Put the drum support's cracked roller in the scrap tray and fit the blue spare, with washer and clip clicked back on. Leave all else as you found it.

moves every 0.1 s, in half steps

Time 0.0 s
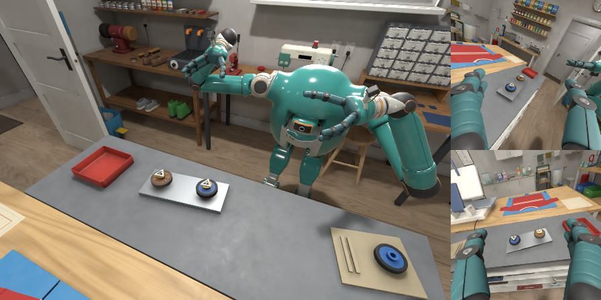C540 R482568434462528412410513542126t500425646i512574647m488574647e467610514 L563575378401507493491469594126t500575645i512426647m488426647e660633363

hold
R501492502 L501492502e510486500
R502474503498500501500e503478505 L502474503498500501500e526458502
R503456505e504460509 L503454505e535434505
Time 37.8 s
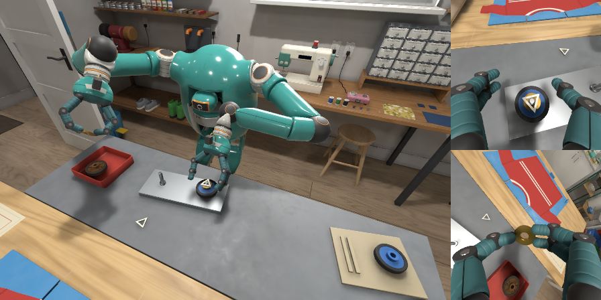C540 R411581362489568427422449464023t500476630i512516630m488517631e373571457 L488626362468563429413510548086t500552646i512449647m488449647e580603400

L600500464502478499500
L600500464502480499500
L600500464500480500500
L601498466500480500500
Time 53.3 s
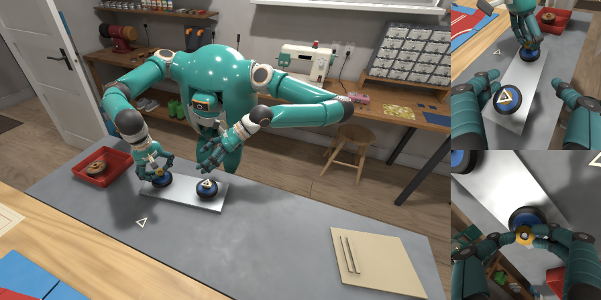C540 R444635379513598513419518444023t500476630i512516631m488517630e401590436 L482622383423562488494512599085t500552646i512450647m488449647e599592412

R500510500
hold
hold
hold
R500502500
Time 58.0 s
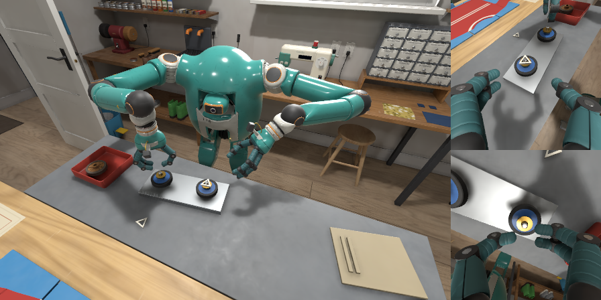C540 R444627379500600499402500482026t500477630i512521631m488521631e392586430 L510622377426562475478512597085t500552646i512450647m488449647e620592424

R443502530501510502500 B503510523
R441498531501510502500 B503511524
R441498531500510500500 B503511525
R443500530500508500500 B504510524
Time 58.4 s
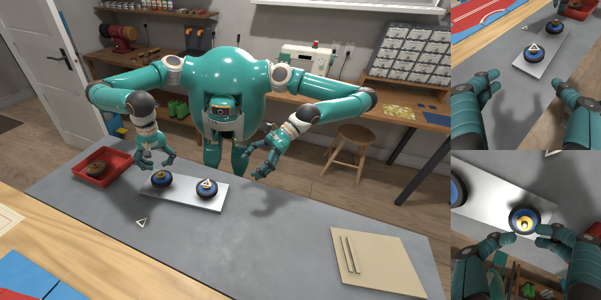C540 R444627379500600499402500482026t500477630i512521631m488521631e390586429 L523622376427562470471512595085t500552646i512450647m488449647e629592431

R443500530500508500500 B504510524
R443500530502510499500 B503510523
R445500529501510502500 B503510523
R447500530501508502500 B503510522
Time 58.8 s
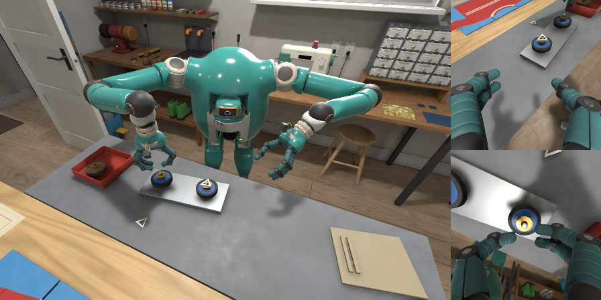C540 R444627379500600499402500482026t500477630i512521631m488521631e389585428 L536622376430562465465512593085t500552646i512450647m488449647e638592438

R449500528500508500500 B503509521
R452500526500508500500 B503509520
R456500524500508500500 B503508519
R459500522502506499500 B502508518
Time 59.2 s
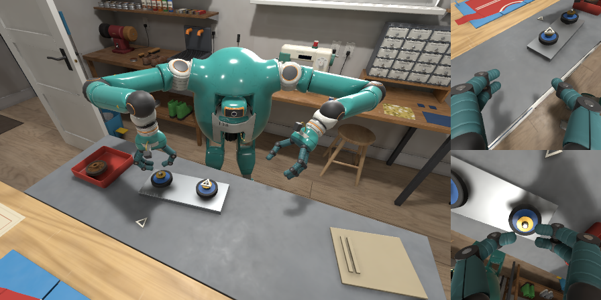C540 R444627379500600499402500482026t500477630i512521631m488521631e389583428 L546622376432562461459512591085t500552646i512450647m488449647e645592444

R461500520502506499500e475484534 B502507516
R464500518500506500500e477482533 B502506514
R470500516500506500500 B502505512
R475500513 B502504511
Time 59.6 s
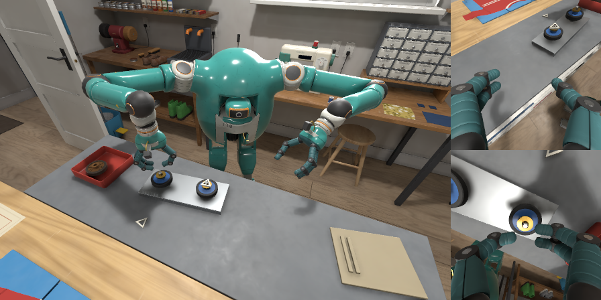C540 R444627379500600500402500482026t500477630i512521631m488521631e390580429 L553622377434562458456512589085t500552646i512450647m488449647e649592449

R480500509500504500500 B501504509
R484500509 B501503507
R490500507 B501502504
R494500502 B500501502
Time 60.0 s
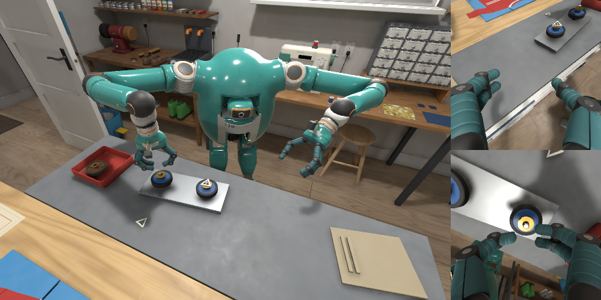C540 R445627379500600500402500481026t500477630i512521631m488521631e390579429 L557622377434562457454512588085t500552646i512450647m488449647e652592452

hold
R498500501
hold
L500500500
hold
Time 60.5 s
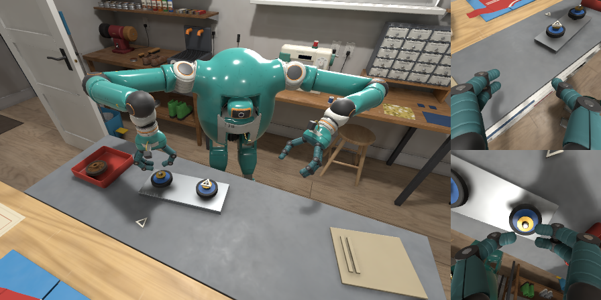C540 R444627379500600500402500481026t500477630i512521631m488521631e390579429 L557622377434562457454512588085t500552646i512450647m488449647e652592452

hold
R496502488500504500500
R493506473500508500500
R488512452500512500500
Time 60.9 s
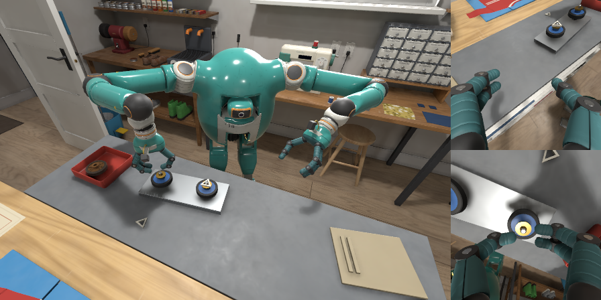C540 R443628375500600500401500485026t500477630i512521631m488521631e391580428 L557622377434562457454512588085t500552646i512450647m488449647e652592452

R483516434500516500500
R480522419500522500500
R478528410498524501500
R478536410498520501500
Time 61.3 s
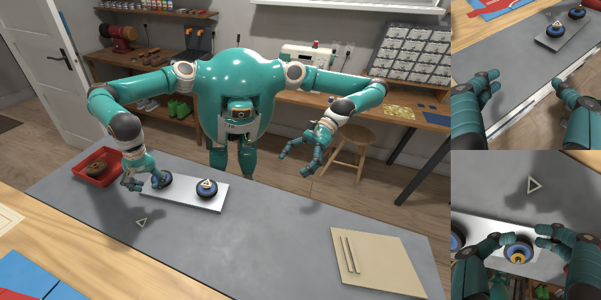C540 R439633357501600500400501501026t500477630i512521631m488521631e397585420 L557622377434562457454512588085t500552646i512450647m488449647e652592452

R479542417498518501500
R483542431498514501500
R486536446498510501500
R490526461498506501500
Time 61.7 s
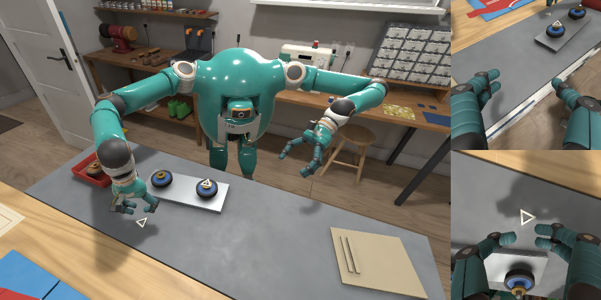C540 R435641344500600501401500510026t500477630i512521631m488521631e405590412 L557622377434562457454512588085t500552646i512450647m488449647e652592452

R493518476498504501500
R498510490
hold
R500500500
hold
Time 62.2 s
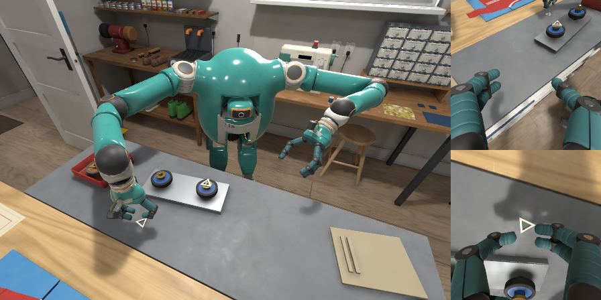C540 R435643341500600500401500511026t500477630i512521631m488521631e407591410 L557622377434562457454512588085t500552646i512450647m488449647e652592452

hold
R500506500
R500514500
R501524502
R501530502
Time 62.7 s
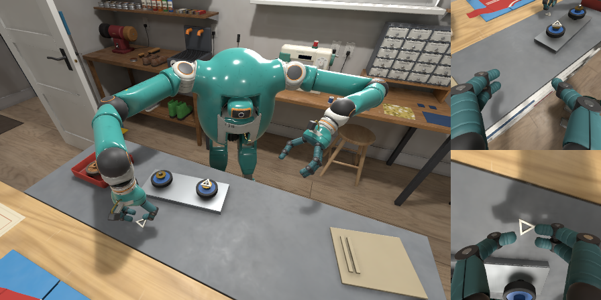C540 R435646341500600500401500511026t500477630i512521631m488521631e407593411 L557622377434562457454512588085t500552646i512450647m488449647e652592452

R500534500
R500532500e500508500
R501526502
R501516502
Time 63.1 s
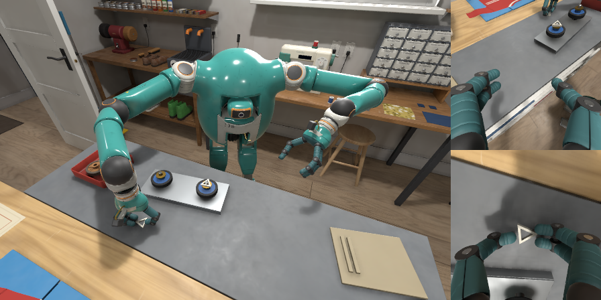C540 R435653342500600500401500511026t500477630i512521631m488521631e407595411 L557622377434562457454512588085t500552646i512450647m488449647e652592452

R500510500
R500506500
hold
Rt500501500
Ri500501500
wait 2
R500500500
R500498500t500504500i500496500m500496500
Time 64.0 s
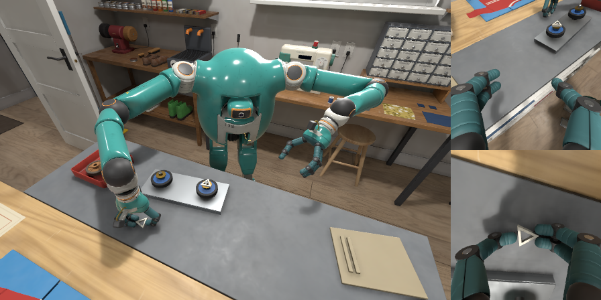C540 R435654342500600500401500511026t500478630i512521630m488521631e407595411 L557622377434562457454512588085t500552646i512450647m488449647e652592452

R500496500t500505500i500495500m500495500
R500494500i500495500m500495500
R500494500t500503500i500495500m500495500
Rt500503500i500495500m500495500
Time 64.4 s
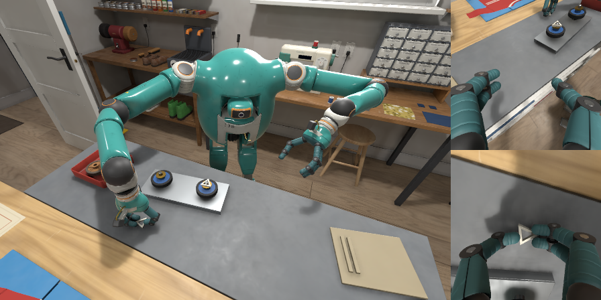C540 R435653342500600500401500511015t500483630i512516630m488515631e406595411 L557622377434562457454512588085t500552646i512450647m488449647e652592452

Rt500503500i500495500m500495500
Rt500498500i500495500m500500499
Ri500494499m500500499
Rt500501499i500499499m500499499
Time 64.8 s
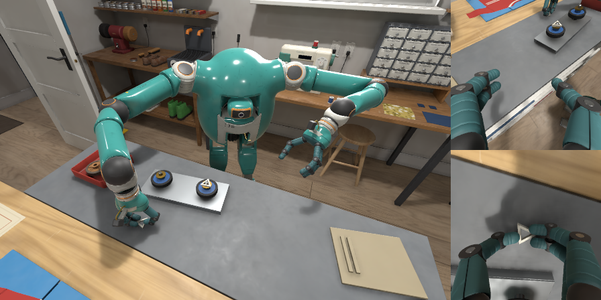C540 R435653342500600500401500511014t500482630i512512631m488514630e406595411 L557622377434562457454512588085t500552646i512450647m488449647e652592452

Rt500507497i500498498m500495499
Rt500511495i500496497m500493497
Rt500511494i500494496m500491496
hold
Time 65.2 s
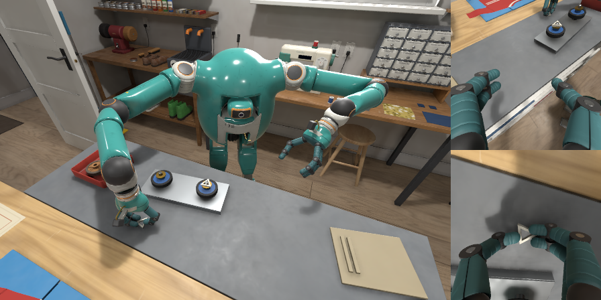C540 R435653342500600500401500511013t500483630i512512631m488514631e406595411 L557622377434562457454512588085t500552646i512450647m488449647e652592452

hold
R500496500
R500490500
R502478506
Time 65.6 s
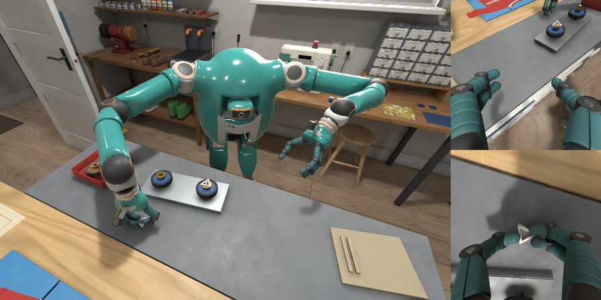C540 R435651342500600500401500511013t500483630i512512631m488514631e406595411 L557622377434562457454512588085t500552646i512450647m488449647e652592452

R503466515
R504452524
R507442531
R511438544500496500500i500492496m500490495
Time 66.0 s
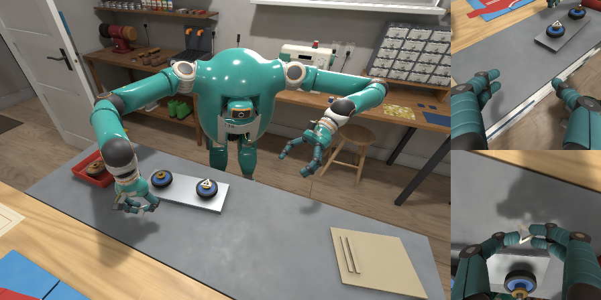C540 R436640348500600499401500511013t500483630i512512631m488514631e403590413 L557622377434562457454512588085t500552646i512450647m488449647e652592452

R514442551502490499500t500511493
R514454558502484499500t500512493i500492495m500489494
R515468563503476500500t500513492i500491495m500488494
R517480566502470499500t500514491m500488493e473478534
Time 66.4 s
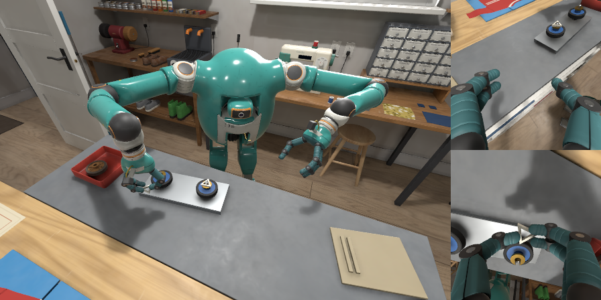C540 R440632361500600500400500497013t500483630i512512631m488514631e397585419 L557622377434562457454512588085t500552646i512450647m488449647e652592452

R518490568502468499500
R517496566500472500500
R515502560502476499500
R511502546502486499500
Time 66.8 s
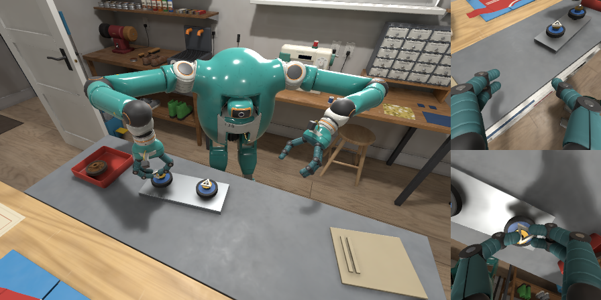C540 R443631374500600500403500477013t500483630i512512631m488514631e392582427 L557622377434562457454512588085t500552646i512450647m488449647e652592452

R509506533502494499500
R505506521
R502504513
R502502506
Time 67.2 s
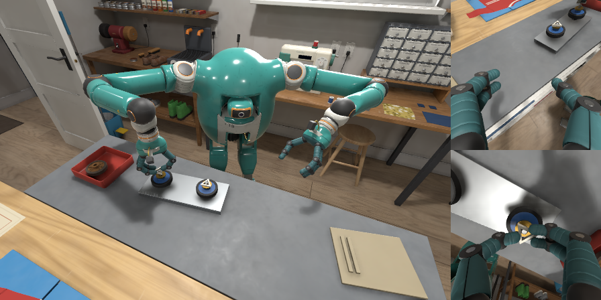C540 R444632378500600500403500476013t500483630i512512631m488514631e390581429 L557622377434562457454512588085t500552646i512450647m488449647e652592452

hold
hold
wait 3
R501502502
R503506500
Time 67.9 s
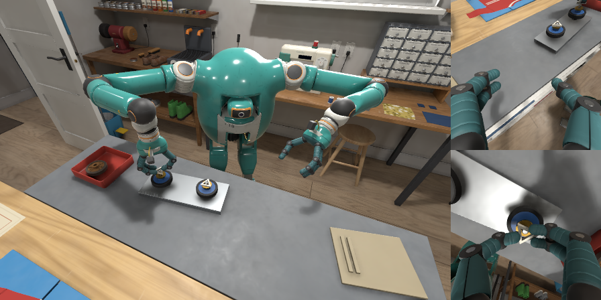C540 R444632379500600500403500476013t500483630i512512631m488514631e390581429 L557622377434562457454512588085t500552646i512450647m488449647e652592452

R503508500
R501510502
R501512502
R500510500
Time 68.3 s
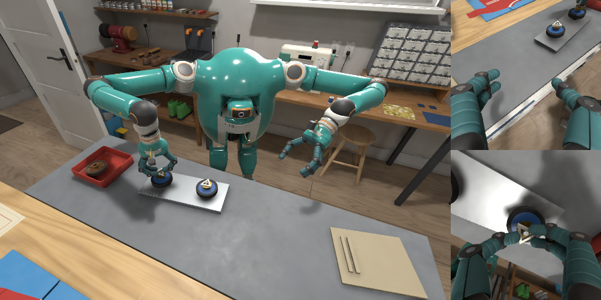C540 R445634379500600500403500476013t500483630i512512631m488514631e390582429 L557622377434562457454512588085t500552646i512450647m488449647e652592452

R500510500
hold
hold
R500508500500498500500
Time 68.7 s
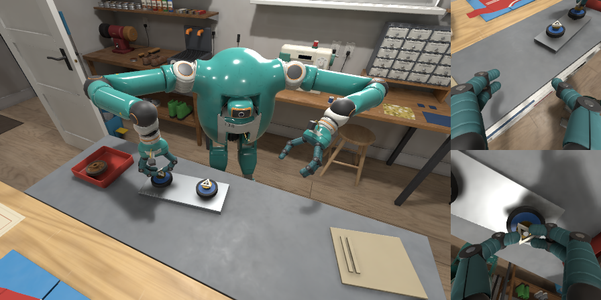C540 R445634379500600500403500476013t500483630i512512631m488514630e390582429 L557622377434562457454512588085t500552646i512450647m488449647e652592452

hold
R499508498500500500500
Ri500490494
hold
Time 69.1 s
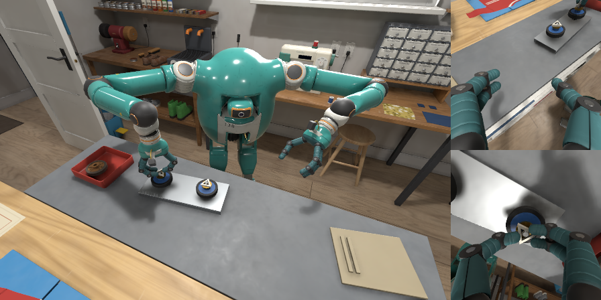C540 R445635379500600500403500475013t500483630i512512631m488514631e390582429 L557622377434562457454512588085t500552646i512450647m488449647e652592452

R500504500
hold
R500498500
hold
hold
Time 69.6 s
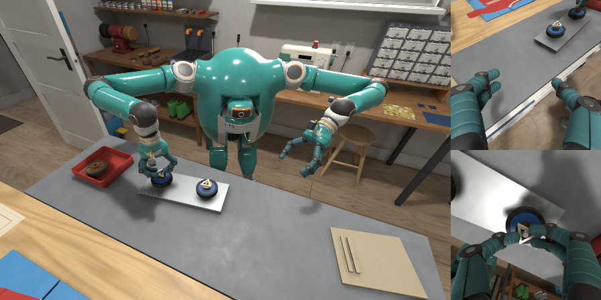C540 R444635379500600500403500475013t500483630i512512631m488514631e390583429 L557622377434562457454512588085t500552646i512450647m488449647e652592452

R500504500
R500508500
R500512500
R500516500
